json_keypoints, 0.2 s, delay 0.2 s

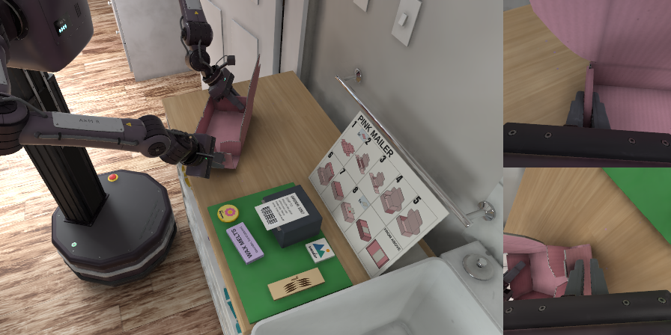R 573 -160 70, 35 55 -76, 1 -81 -58, 9. L 566 144 39, 65 3 -76, 2 -100 -2, 9. Base. Camera 810 -889 885, -13 66 -74, 98 20 0
{"right": {"points": [531.7, -225.7, 161.1, 573.3, -148.3, 78.2, 573.5, -171.6, 61.5]}, "left": {"points": [488.6, 141.3, 130.0, 566.7, 129.8, 38.5, 566.1, 158.8, 38.9]}, "base": [0.0, 0.0, 0.000]}

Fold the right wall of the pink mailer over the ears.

{"right": {"points": [531.7, -219.1, 162.8, 573.8, -138.6, 83.1, 573.9, -161.9, 65.0]}, "left": {"points": [485.1, 139.8, 121.6, 565.6, 129.7, 32.1, 565.2, 156.9, 32.8]}, "base": [-0.1, 0.0, 0.000]}
